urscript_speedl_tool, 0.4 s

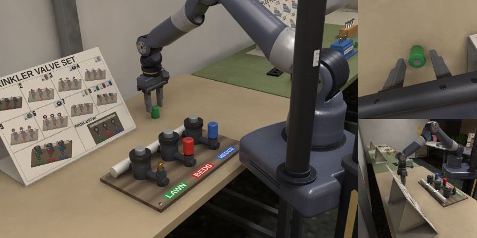R -115 602 1327, -1 100 0, -62 0 -78, 46. Base. Camera 646, -2 44 90, 100 5 0

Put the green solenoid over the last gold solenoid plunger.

speedl(in_tool([0.000, 0.001, 0.025, 0.00, 0.01, 0.00]), a=5)
rq_move(205)
set_base([0.000, 0.000, 0.000])
